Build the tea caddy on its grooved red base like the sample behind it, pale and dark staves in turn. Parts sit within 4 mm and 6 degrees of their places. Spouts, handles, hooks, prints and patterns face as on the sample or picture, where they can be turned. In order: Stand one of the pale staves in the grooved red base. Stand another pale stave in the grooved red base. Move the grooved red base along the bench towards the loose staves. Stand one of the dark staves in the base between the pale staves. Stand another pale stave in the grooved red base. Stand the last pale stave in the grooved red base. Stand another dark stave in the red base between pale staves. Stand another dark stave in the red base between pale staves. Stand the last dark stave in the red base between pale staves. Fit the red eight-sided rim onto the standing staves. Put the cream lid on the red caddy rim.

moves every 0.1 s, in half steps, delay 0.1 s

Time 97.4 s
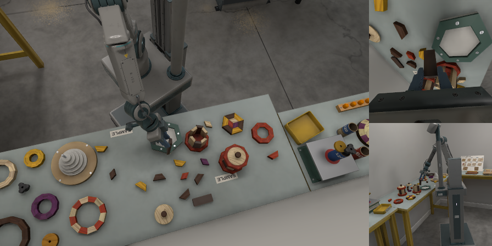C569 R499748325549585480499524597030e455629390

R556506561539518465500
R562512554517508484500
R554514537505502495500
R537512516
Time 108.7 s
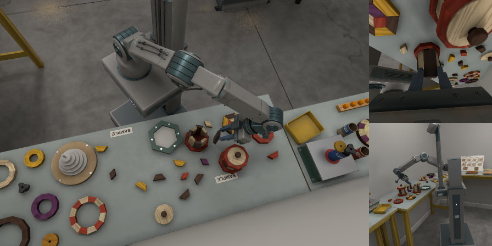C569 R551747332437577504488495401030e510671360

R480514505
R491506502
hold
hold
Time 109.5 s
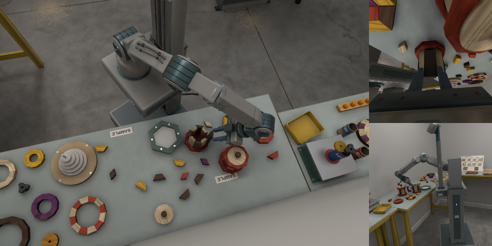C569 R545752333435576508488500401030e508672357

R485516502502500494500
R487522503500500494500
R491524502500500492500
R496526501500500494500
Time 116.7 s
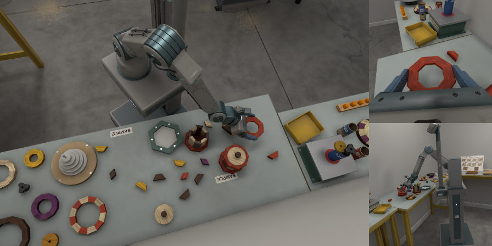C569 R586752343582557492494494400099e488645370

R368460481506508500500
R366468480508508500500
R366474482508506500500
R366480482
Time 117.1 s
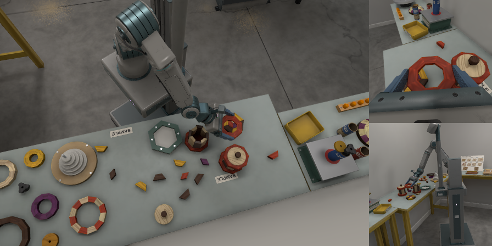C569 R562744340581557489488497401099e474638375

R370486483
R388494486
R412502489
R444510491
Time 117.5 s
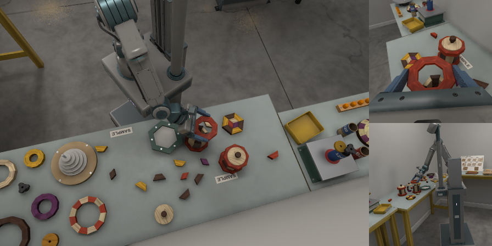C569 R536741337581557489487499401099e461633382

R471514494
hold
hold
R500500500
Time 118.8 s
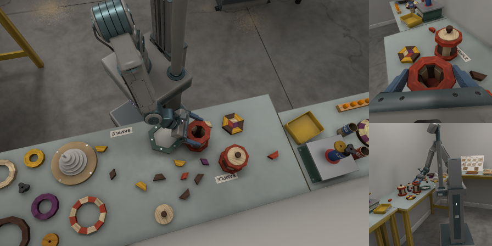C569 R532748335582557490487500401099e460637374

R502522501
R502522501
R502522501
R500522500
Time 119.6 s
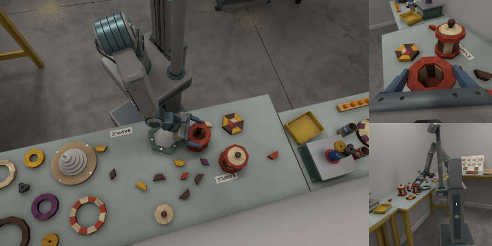C569 R533754335583555490488500401099e461641366

hold
R500528500
R498526499
R498516499
R498508499
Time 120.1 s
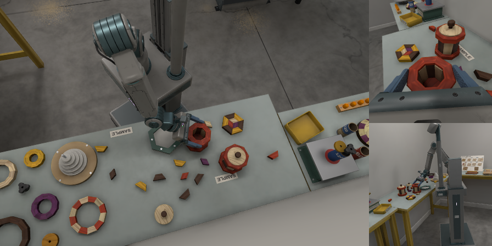C569 R533754335584554489488500401099e461642366

R498506499
hold
hold
R500500500500500500500
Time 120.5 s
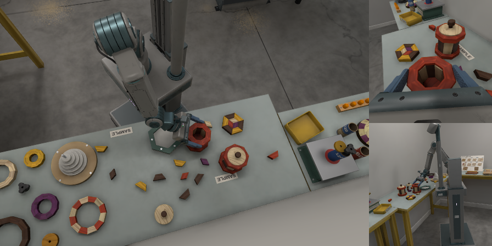C569 R533754335583555489488500401099e461641367

hold
hold
hold
R500500500500500500511
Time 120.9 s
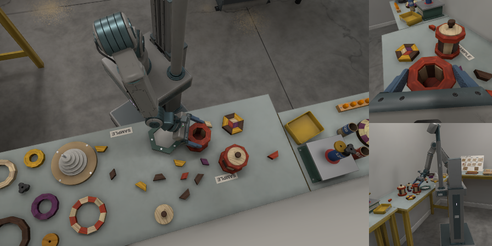C569 R533754335583555490488500401099e461641367

hold
hold
R496490501499500504500
R488478499
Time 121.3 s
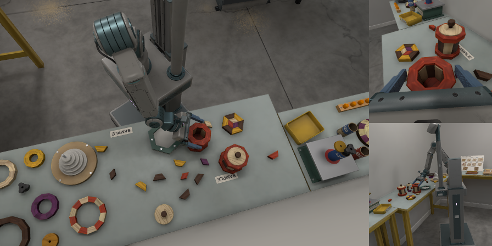C569 R533754335583555490488500401110e461641367

R473458486
R455446467
R442458432502502501500
R437484398
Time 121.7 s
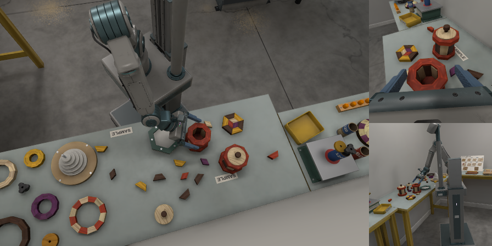C569 R528746331582556489488499401110e458636374

R439506374501504502500
R443514366499508502500
R449518368499516502500
R451522367499522502500e492546444
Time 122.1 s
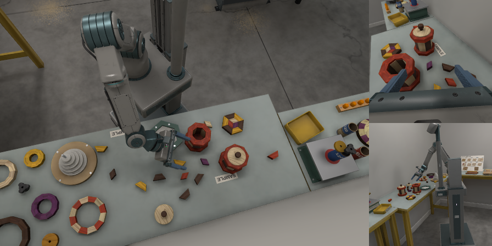C569 R516746308581557487485500401110e452641366

R452526365499524502500e498550446
R454528365499526502500
R450530370499520502500
R451534377
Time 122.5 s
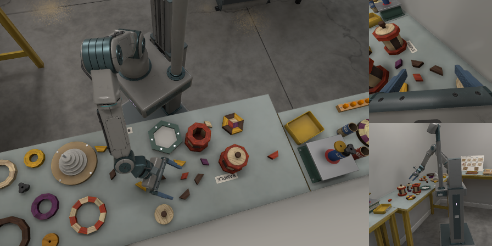C569 R505751280577559475469500405110e451652354

R457540397
R467544423
R480538453
R492528475
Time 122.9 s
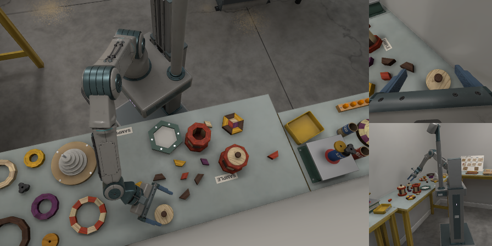C569 R496759258576559472466500406110e449667342

R500516492
R502506499
hold
hold
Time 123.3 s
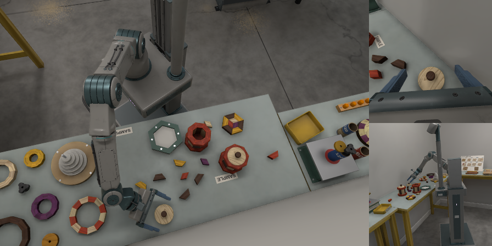C569 R495763255576559472465499406110e448672339

R502500501500500500460
R500500500500500500460
R500500500500500500460
R499500502500500500476
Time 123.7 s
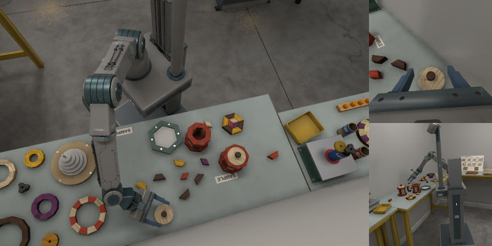C569 R495763255576559472465499406070e448672339

hold
hold
R500500500
R502504499
R507510498501500498500
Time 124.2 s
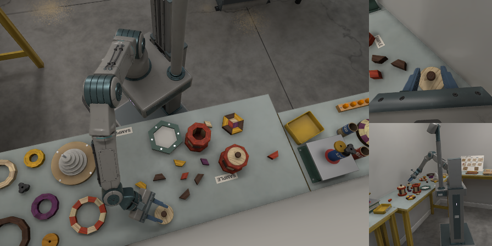C569 R495763255576559472465499406046e448672339

R511520499
R511526499499500498500
R509528498499500498500
R504528499
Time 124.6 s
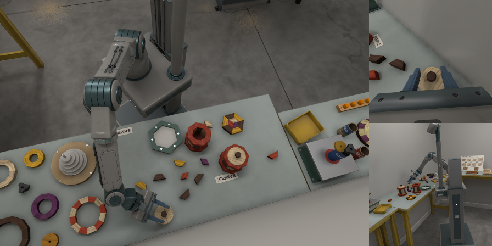C569 R497767255576558472465500406046e448675338

R502520501
R500512500
hold
hold
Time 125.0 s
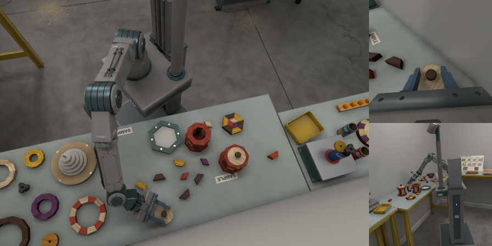C569 R498771254577557472465500406046e448678336

hold
R499498502500500500464
hold
R500500500
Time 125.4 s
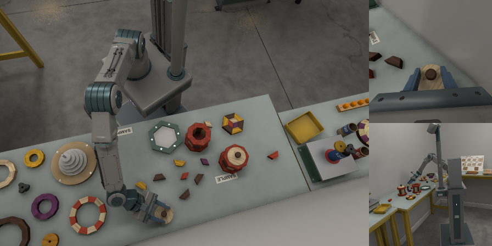C569 R498772254577557472465500406031e448678336

hold
hold
R501488502
R502474507
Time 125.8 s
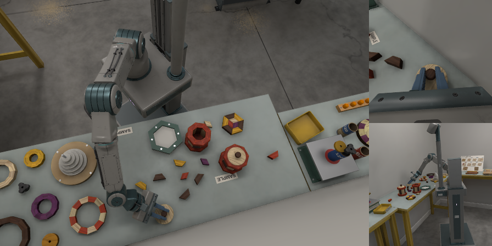C569 R498772254577557472465500406020e448678336

R508452525e508454523
R514434547501498498500e508430539
R527424578501496498500
R533428600501492498500
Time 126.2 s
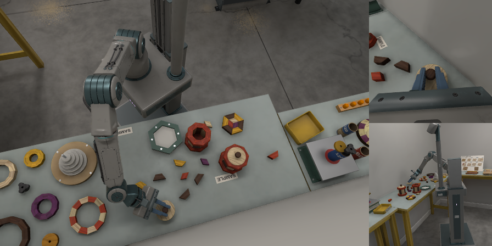C569 R499763259577557472465500406020e449669341

R539440616500492500500
R542450621500492500500
R543458626501492498500
R542466627501494498500
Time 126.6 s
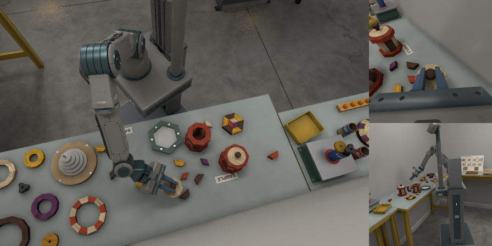C569 R507750282578557475470500405020e450651355

R544472628e519440576
R544476628e525444577
R542480627
R539484624501500502500
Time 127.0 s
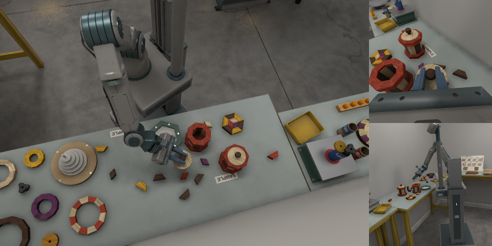C569 R516743308579556477472500404020e453639371

R535490609
R532496589
R524504558500500500500
R518506532
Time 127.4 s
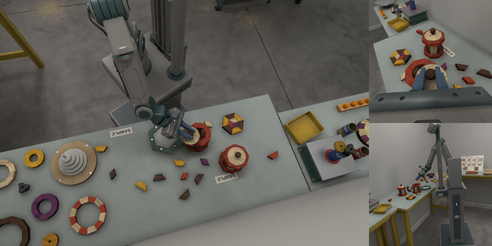C569 R524741333579557476471500404020e458631386

R513506514
hold
hold
hold
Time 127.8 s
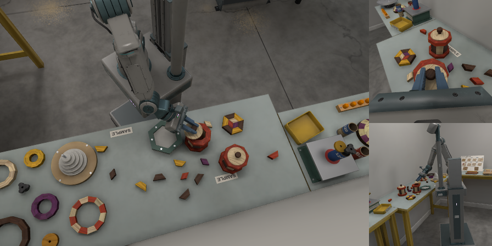C569 R526742336579557476471500404020e458631385

R506500500
R513502497
R519504497
R524506496498500501500
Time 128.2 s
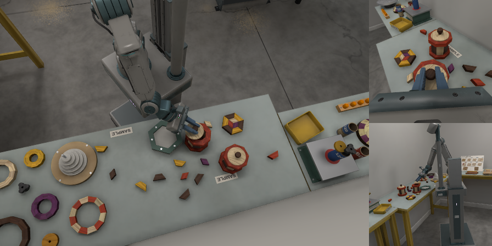C569 R528742335579557477471500404020e459631385

R524508496
R519512497
R511516497
R507520498
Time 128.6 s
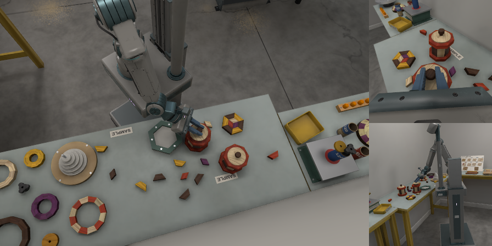C569 R533745334578557476471499404020e461633381

R502522499
R500524500
R500520500
R499518502
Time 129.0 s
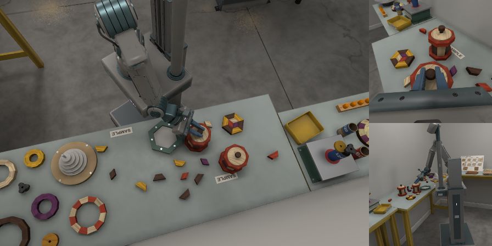C569 R533748334579556476471499404020e462635377

R500520500501500502500
hold
hold
R499516502
R499510502
